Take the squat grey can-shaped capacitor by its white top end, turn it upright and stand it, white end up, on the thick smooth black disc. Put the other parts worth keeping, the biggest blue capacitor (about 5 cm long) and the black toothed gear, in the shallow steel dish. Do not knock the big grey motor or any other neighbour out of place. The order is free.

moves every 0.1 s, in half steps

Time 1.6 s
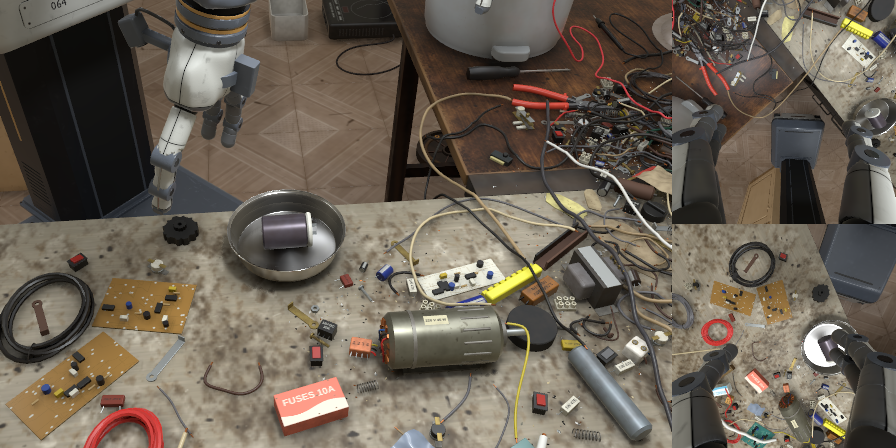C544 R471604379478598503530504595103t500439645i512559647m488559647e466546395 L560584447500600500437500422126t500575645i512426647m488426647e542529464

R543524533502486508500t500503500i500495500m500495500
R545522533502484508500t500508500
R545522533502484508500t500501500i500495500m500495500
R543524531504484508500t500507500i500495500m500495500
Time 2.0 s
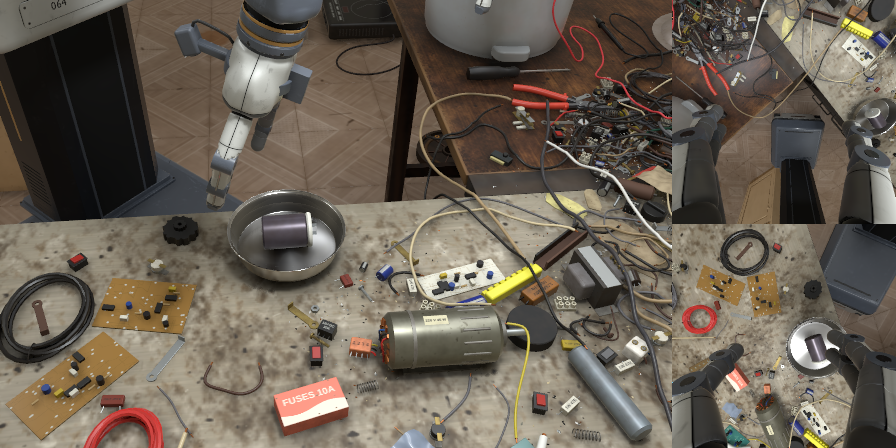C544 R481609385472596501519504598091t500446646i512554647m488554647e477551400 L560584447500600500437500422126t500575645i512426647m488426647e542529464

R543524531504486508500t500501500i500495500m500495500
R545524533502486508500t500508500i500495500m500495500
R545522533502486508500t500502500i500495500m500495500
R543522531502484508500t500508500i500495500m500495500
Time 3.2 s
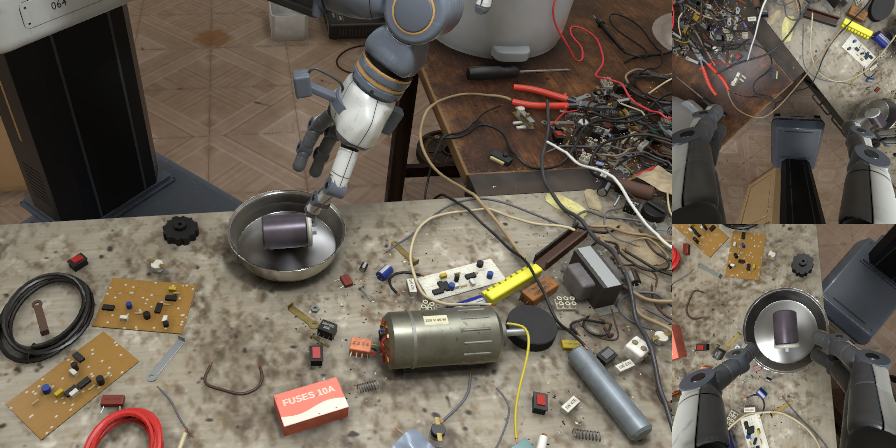C544 R500629400455589496490500600056t500464646i512537647m488537647e504570414 L560584447500600500437500422126t500575645i512426647m488426647e542529464

R498522504t500505499i500496499m500496499
R496508502500498500500t500496500i500501500m500501500
hold
R498498500
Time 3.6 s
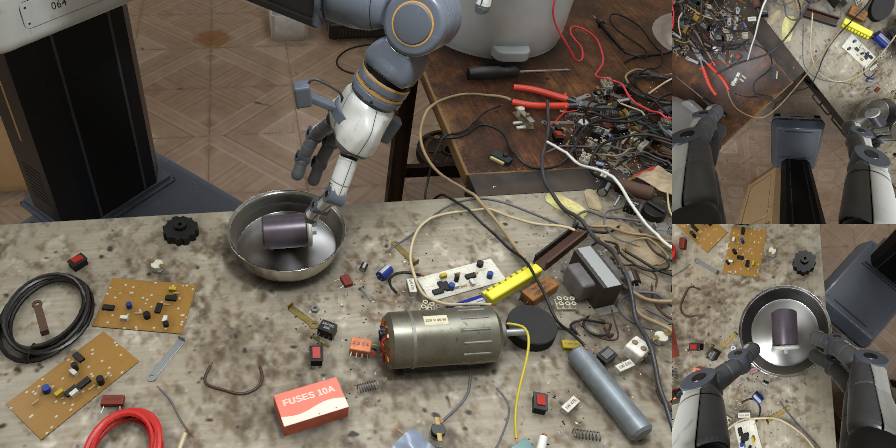C544 R499631400455589496489499599055t500464645i512536646m488536646e504573415 L560584447500600500437500422126t500575645i512426647m488426647e542529464

hold
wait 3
R498496502
R496494502
hold
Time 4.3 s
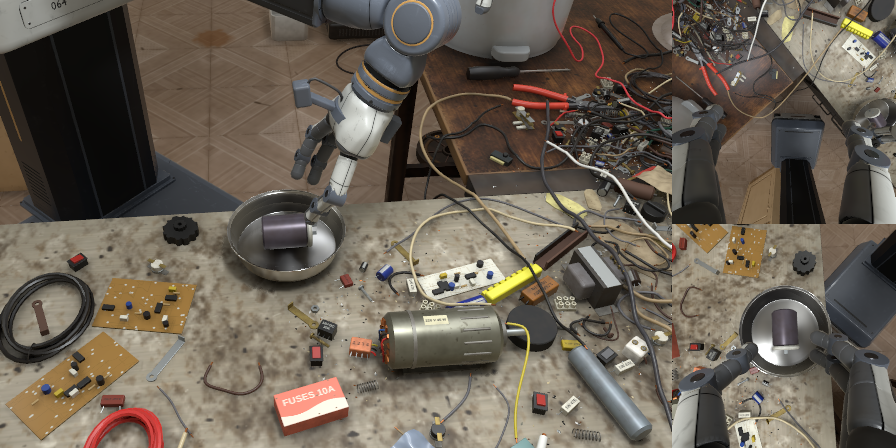C544 R499631400455589496489499599057t500463645i512536647m488536647e504573415 L560584447500600500437500422126t500575645i512426647m488426647e542529464

R498496502
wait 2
R496516502
R492536504
R490550504500502502500
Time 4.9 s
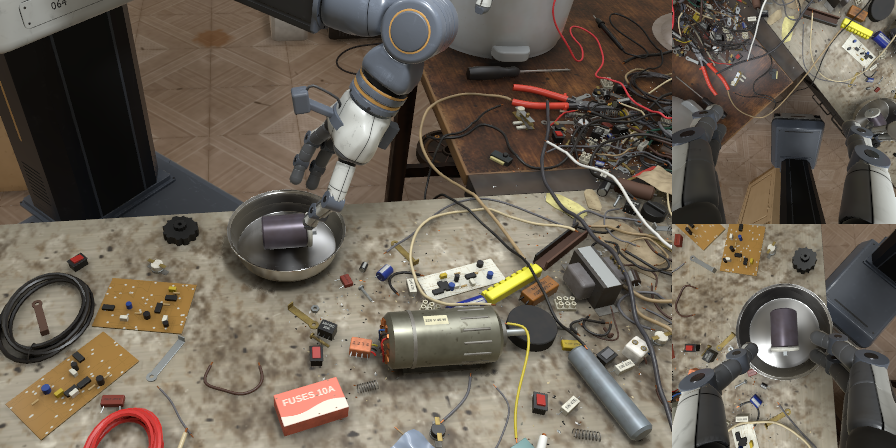C544 R499634400455589496489499599057t500463645i512536647m488536647e504576415 L560584447500600500437500422126t500575645i512426647m488426647e542529464

R492548502
R492542502
R492532502
R492520502
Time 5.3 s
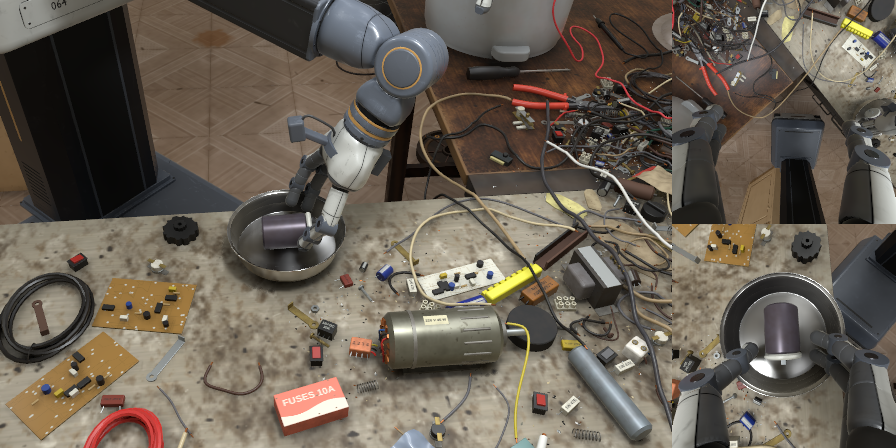C544 R497644401454589496489499599057t500463645i512536647m488536647e503584415 L560584447500600500437500422126t500575645i512426647m488426647e542529464

R494510500
R496504500
hold
hold
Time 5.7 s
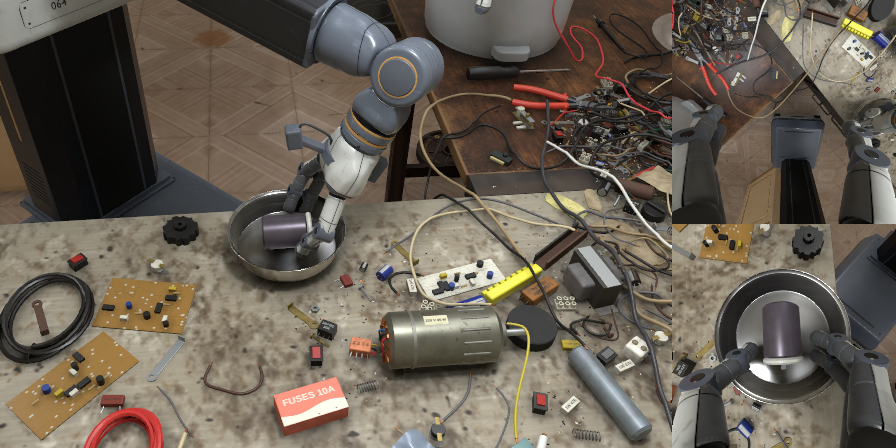C544 R497645401454589496490499599057t500463645i512536647m488536647e503586415 L560584447500600500437500422126t500575645i512426647m488426647e542529464

Rt500505500i500495500m500495500
hold
Rt500505500i500495500m500495500
Rt500505500i500495500m500495500
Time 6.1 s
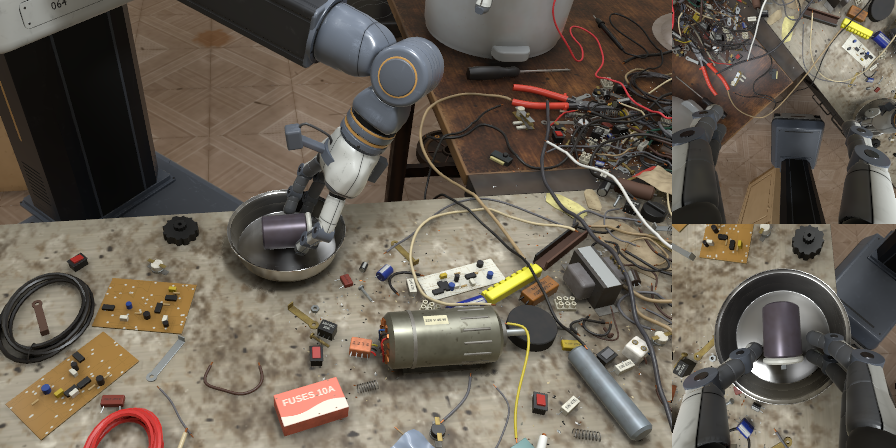C544 R497645401454589496490499599048t500467645i512532647m488532647e503586415 L560584447500600500437500422126t500575645i512426647m488426647e542529464

Rt500505500i500495500m500495500
Rt500505500i500495500m500495500
Rt500505500i500495500m500495500
Rt500499500i500495500m500500499
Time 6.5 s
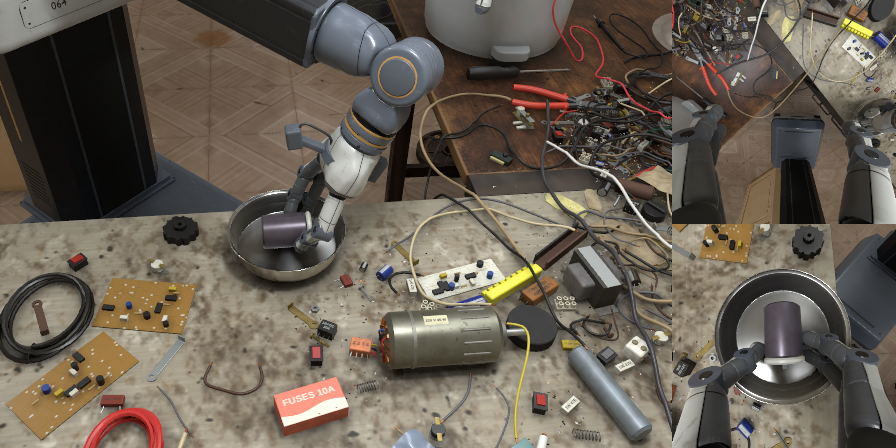C544 R497645401454589496489499599040t500471646i512527647m488529647e503585415 L560584447500600500437500422126t500575645i512426647m488426647e542529464

Rt500501500i500499500m500499500
Rt500509498i500495499m500493499
Rt500519494i500489497m500487497
Rt500524492i500484495m500482495
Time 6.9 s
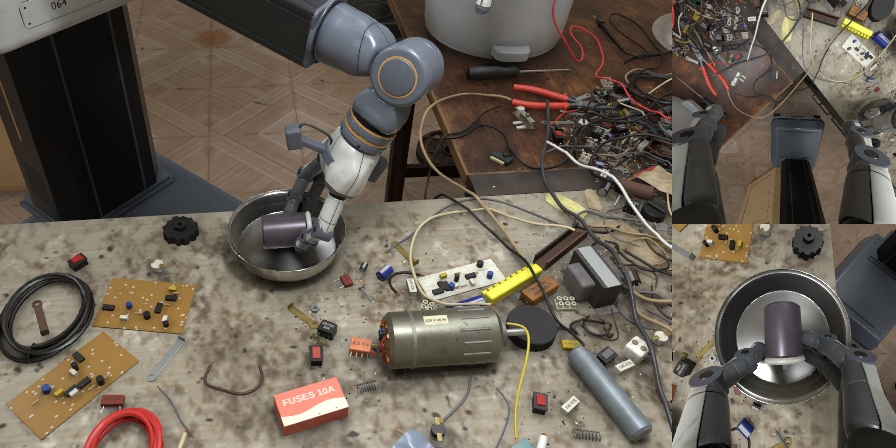C544 R497645401454589496490499599037t500473645i512526647m488528647e503585415 L560584447500600500437500422126t500575645i512426647m488426647e542529464

Rt500522492i500484495
Ri500483495m500481495
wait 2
R500474502498502492500
R502452500498502484500
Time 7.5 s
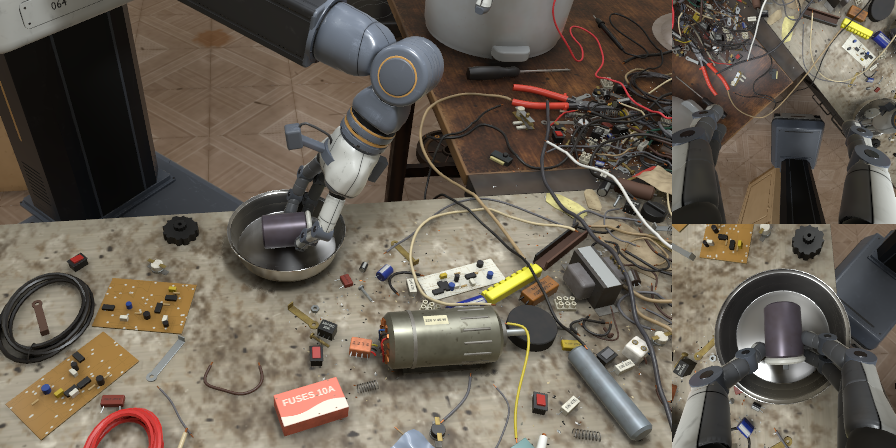C544 R497644401456589496490500599036t500473645i512526646m488527647e502584415 L560584447500600500437500422126t500575645i512426647m488426647e542529464

R516432490499504472500
R534426479499504462500
R559432467499506454500
R577446460499506450500
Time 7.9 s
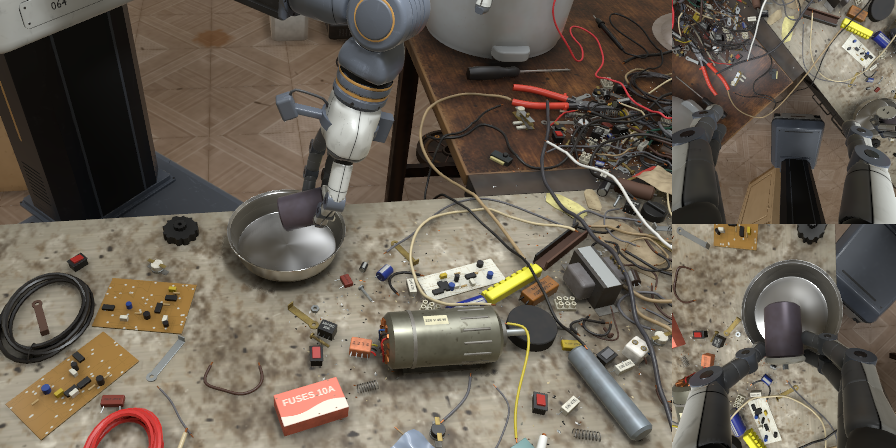C544 R504631397478598496493502600036t500473645i512526646m488527647e495569412 L560584447500600500437500422126t500575645i512426647m488426647e542529464

R589458454497506448500
R591462452497506446500
R589468452497506446500
R589474452497506446500
